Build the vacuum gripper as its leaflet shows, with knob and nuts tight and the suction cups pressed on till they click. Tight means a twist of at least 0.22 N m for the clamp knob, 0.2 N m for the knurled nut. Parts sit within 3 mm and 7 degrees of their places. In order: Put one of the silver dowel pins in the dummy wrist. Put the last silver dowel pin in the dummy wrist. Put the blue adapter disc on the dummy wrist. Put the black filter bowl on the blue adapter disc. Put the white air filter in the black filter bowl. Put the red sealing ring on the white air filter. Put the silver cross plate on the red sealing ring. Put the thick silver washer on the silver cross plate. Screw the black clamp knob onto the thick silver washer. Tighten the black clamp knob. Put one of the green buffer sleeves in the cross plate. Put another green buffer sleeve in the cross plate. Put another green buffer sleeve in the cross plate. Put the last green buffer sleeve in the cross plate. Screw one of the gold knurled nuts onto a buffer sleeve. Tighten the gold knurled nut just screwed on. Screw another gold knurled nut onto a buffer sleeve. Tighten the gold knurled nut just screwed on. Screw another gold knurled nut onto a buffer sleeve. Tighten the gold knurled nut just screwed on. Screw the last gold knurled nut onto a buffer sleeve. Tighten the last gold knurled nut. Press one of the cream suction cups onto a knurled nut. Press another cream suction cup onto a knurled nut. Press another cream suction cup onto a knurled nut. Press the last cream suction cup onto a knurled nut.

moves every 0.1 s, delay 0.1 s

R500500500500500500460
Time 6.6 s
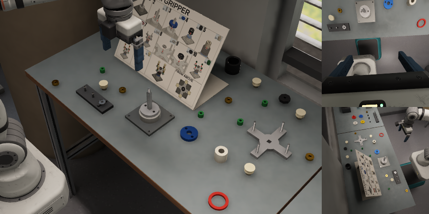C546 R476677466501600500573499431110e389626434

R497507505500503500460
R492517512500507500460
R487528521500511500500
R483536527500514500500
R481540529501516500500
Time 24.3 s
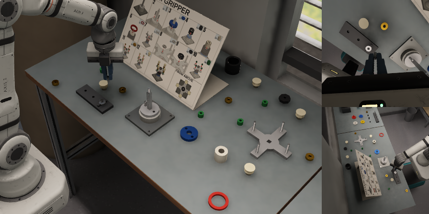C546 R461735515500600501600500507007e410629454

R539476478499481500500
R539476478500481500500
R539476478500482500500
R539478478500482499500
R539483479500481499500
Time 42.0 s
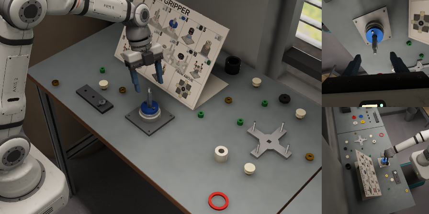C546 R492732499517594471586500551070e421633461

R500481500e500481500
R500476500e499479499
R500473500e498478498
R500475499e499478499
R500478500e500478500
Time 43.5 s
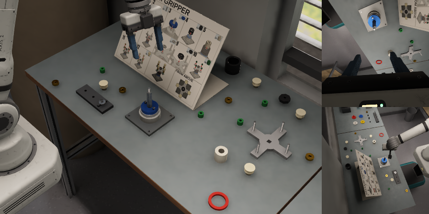C546 R492697499518594471586500551070e421599461

R500484500e502479502
R500491500e502486502
hold
hold
hold
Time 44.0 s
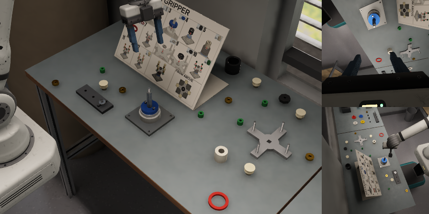C546 R492693499517594471586500551070e422594461

hold
hold
B502500500
B507500500
B515500500
B524500500
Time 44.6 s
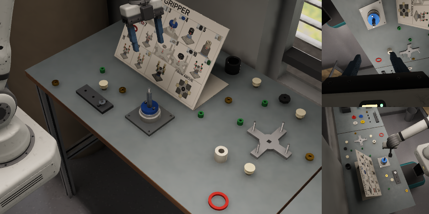C546 R493692500518594471586500551070e424594463

B532500500
B538500500
B543500500
B546500500
B548500500
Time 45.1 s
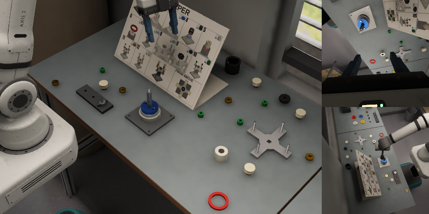C546 R505692512518594471586500551070e434594474

B547500499
B544500499
R499499499 B540500499
B534500499
B527500499
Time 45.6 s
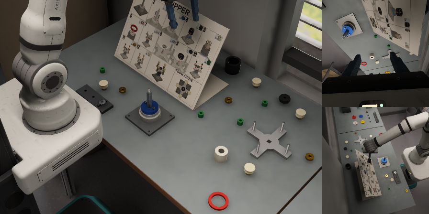C546 R521693529517594471586500551070e450594491

B518500499
B509500499
hold
hold
hold
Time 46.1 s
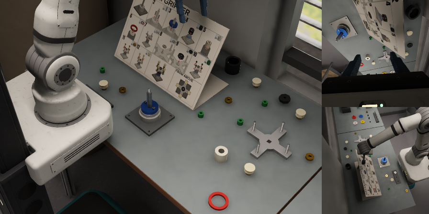C546 R526692535517594471586500551070e456594497

hold
hold
R507492505500503500506 B500500500
R517486511500506500500
R530490520500511501500
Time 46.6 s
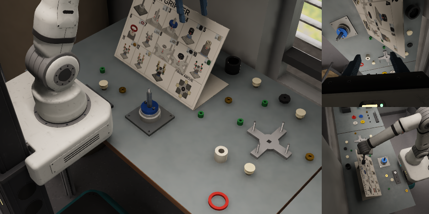C546 R527691536517594471587500550070e456594498

R539500525501515501500
R544509527502518500500
R544515526503518500500
R541522523504517501500
R540528519506516501500
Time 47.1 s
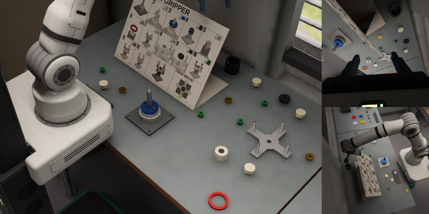C546 R548693549507595470597500522076e478610513

R537535514508514500500
R534540510510513500500
R528544505511511500500
R525548502512509499500
R519550499512506499500
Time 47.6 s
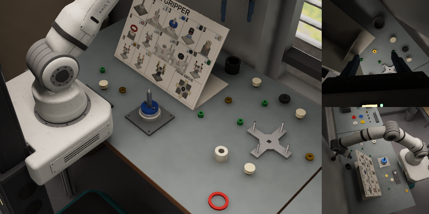C546 R566713555499599484600501499076e494625516

R513551499511504499500
R505552503508503499500
R499552509505502499500
R494549513503501499500
R493544514
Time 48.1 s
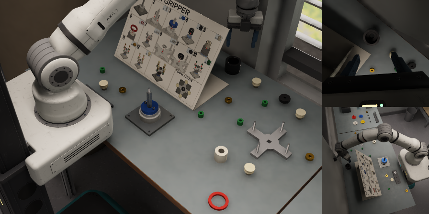C546 R570737557499600498600501493076e501634516

R494534512
R495524509
R497512505
R499503501501500500500
R500499500
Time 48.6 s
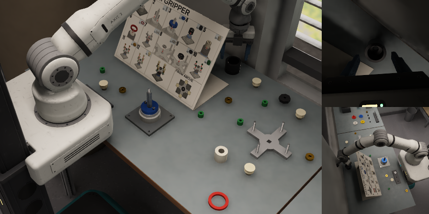C546 R568753562500600499600500492076e503642521

hold
R500501500
R500507501
R500514501
R500518501
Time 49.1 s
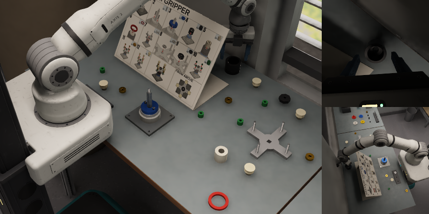C546 R568755563500600500600500492076e504644522

R500516500
R500509500
hold
R500500500
R500500499500500500468
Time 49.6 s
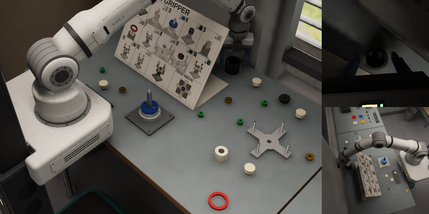C546 R568761563500600500600500492076e505647523

hold
hold
hold
hold
hold
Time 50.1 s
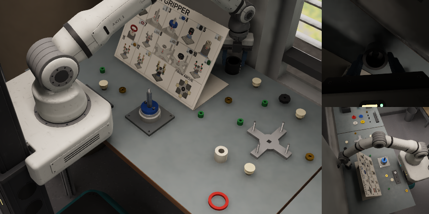C546 R568761563500600500600500492057e505647522

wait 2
R500494500
R500488499
R503477493
R506468484
R510457478
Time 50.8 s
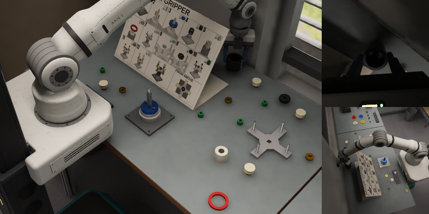C546 R569754561500600500600500492057e504644521

R511452475
R511449474
R511449474500501500500
R510448476500502500500
R507447480499503500500
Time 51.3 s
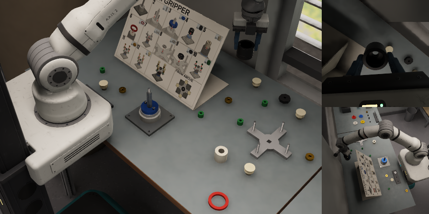C546 R574729548500600500600500491057e501630511

R500445488498506500500
R493444496498510500500
R485445501499513500500
R479447502499515501500
R474449501499516501500
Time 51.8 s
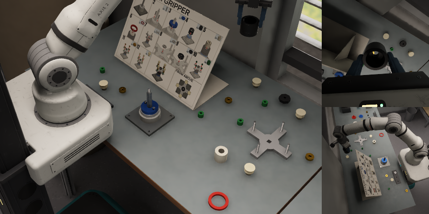C546 R570698544500600498596500473057e490615504

R470450501499517500500
R465453499500517500500
R462456498500518500500
R460459496500518501500
R458461495500518500500
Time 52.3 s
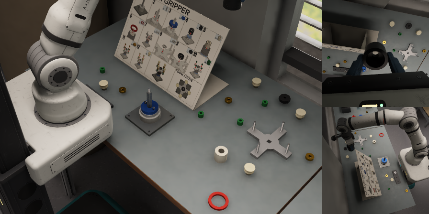C546 R552674543499600498583500444057e473601498

R455464494500518500500
R454470492501518500500
R458493491501516500500
R465519491501512500500
R477539492500507500500
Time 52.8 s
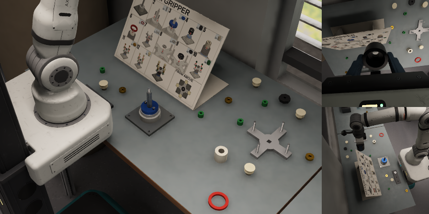C546 R530667539500600500563500423057e454591489

R488545494500504500500
R495540495
R497529497
R498515498
hold
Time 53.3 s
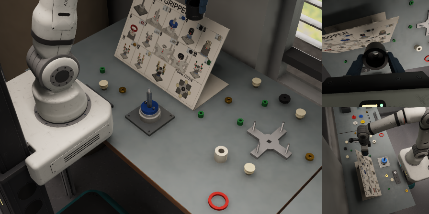C546 R527685537500600500560500420057e455592489

hold
hold
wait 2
B494500500
B484500500
B474500500
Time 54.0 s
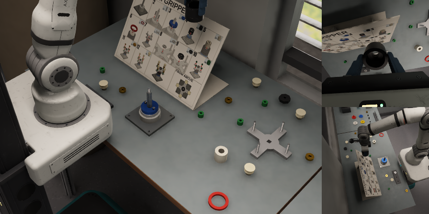C546 R526685536500600500561500420057e454592489

B465500500
B456500500
B450500500
B447500500
B447500500
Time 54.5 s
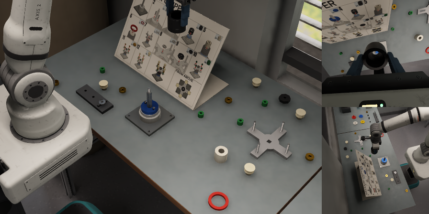C546 R509685518500600500561500420057e437592471

B448500500
B453500500
B460500500
B470500500
B480500500
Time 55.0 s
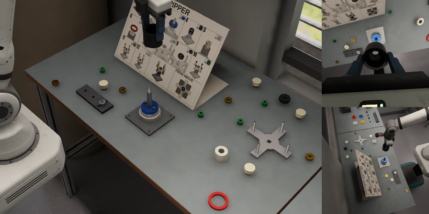C546 R494684502500600500561500420057e424592456

hold
hold
hold
hold
hold
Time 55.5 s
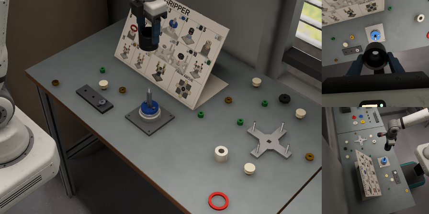C546 R492685500500600500561500420057e420592453

hold
hold
hold
hold
R500500500
R500505500e500505500
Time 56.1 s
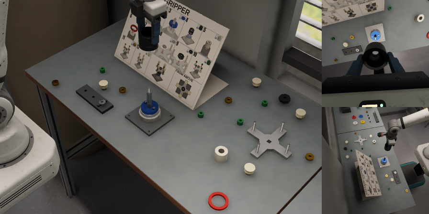C546 R492685500500600500561500420057e420592453

R500512500e500513500
R500520500e500520500
R500525500e501523501
R500527500e501523501
R500524500e500522500
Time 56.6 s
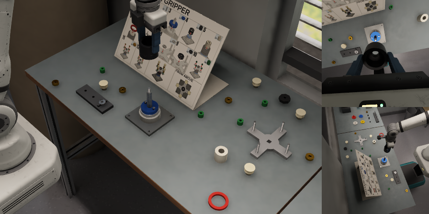C546 R492696500500600500561500420057e421601453

R500521500e500522500
R499521500e500522500
R500521500e500522500
R500517500e498521499
R500509499e498515498
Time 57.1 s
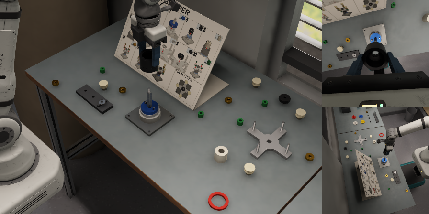C546 R492706500500600500561500420057e421610453

hold
hold
hold
hold
R499511500
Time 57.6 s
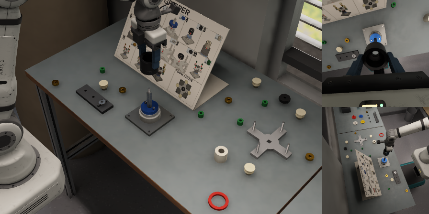C546 R492707500500600500561500420057e420614453

R499522500
R499531500
R499534499
R498529499
R499521499
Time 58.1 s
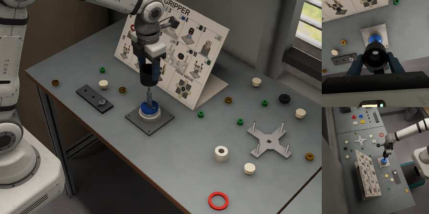C546 R492722500500600500561500420057e425616456

R499510500
R500503500
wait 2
R500500499
R500502499
R500509499
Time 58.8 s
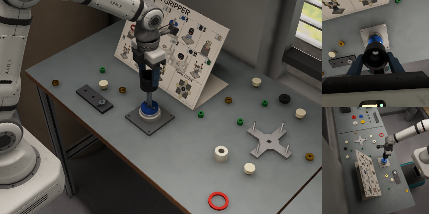C546 R492725500500600500561500420057e426617457

R500515500
R500516500
R500512500
R499506499
hold
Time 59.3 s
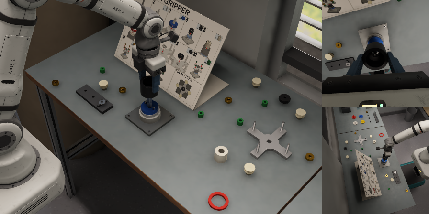C546 R492731500500600500561500420057e429618459

R500500500
hold
R500501500
R500510500
R500519500
R500525500
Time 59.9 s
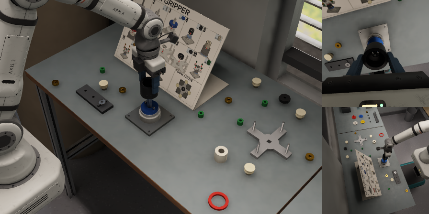C546 R492734500500600500561500420057e431619460

R500525499
R500522499
R500517499
R500509499
hold
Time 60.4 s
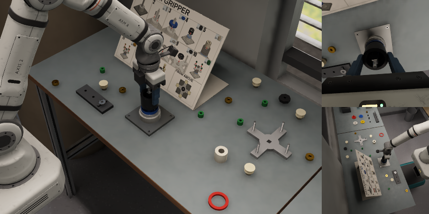C546 R492745500500600501561500420057e436622463

hold
R500503500499499500508
R500503500499503500500
R500503500499520500500
R500503500499538500500
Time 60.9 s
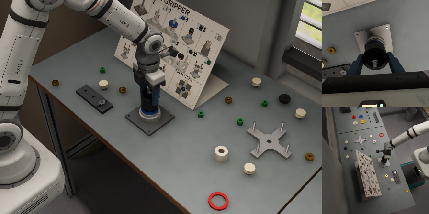C546 R492745500500600500552500415058e436622463

R500503500499548500500
R500503500500550500500
R500503500500551500500
R500503499500548500500
R500503500499531500500
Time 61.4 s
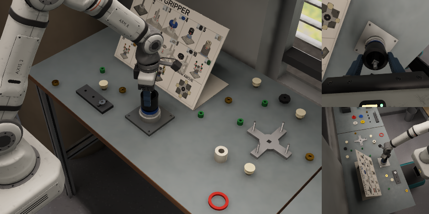C546 R492745500500600500469500405058e436622463

hold
hold
hold
R500500499500493500500
R500501499500485500500
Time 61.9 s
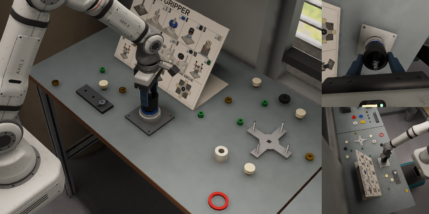C546 R492746500500600500463500407058e436622463

R500502499500488500500
R500503500
R500503500
R500502500
hold
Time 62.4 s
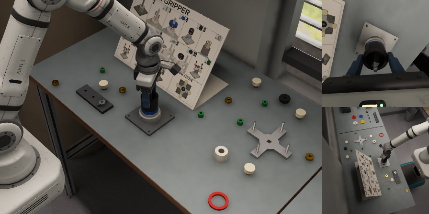C546 R492747500501600500473500404058e436623464

hold
R500502499500500501512
hold
hold
hold
R500499500
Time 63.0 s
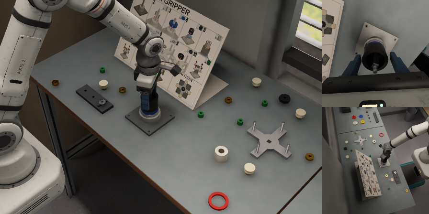C546 R492747500500600500473500404070e437623464

hold
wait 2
R500486500
R500473500
R500465500
R502468498500499500488
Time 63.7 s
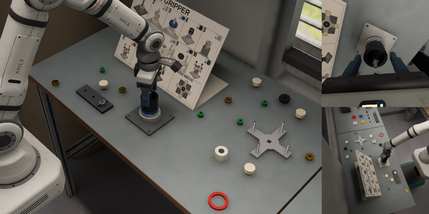C546 R492740500500600500473500404070e432620461

R516480489500496500500
R531493477500494500500
R541506469500492500500
R543514466500491500500
R543517466500490500500
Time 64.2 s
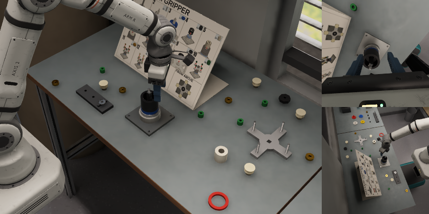C546 R505735490500600500483500401058e439622457

R544517466500490500500
R544517466500491500500
R544518466500491499500
R544518466500491499500
R544517466500491499500
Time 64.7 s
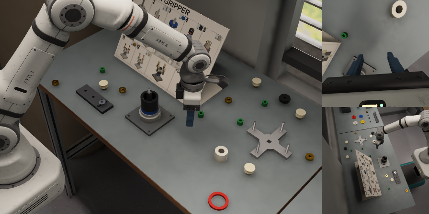C546 R528744472500600500500500400058e457633452

R542518468500491499500
R537519471500492499500
R527520479500494500500
R517518487500496500500
R507511494
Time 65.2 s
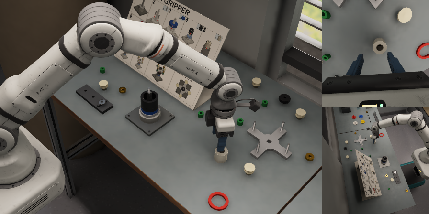C546 R545752459499600501513501401058e469643447

hold
hold
hold
R501505499
R501510498
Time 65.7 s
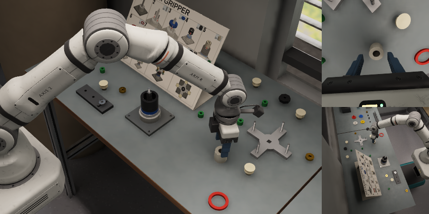C546 R547755457500600500514500401058e471645447

R501512498
R500510499
hold
hold
R500500500
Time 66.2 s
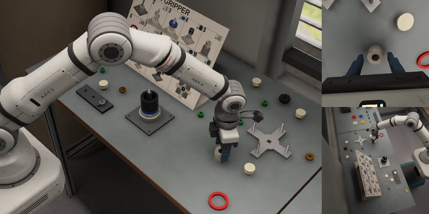C546 R548760457500600500514500401058e472648447

R500500500500500499468
hold
hold
hold
hold
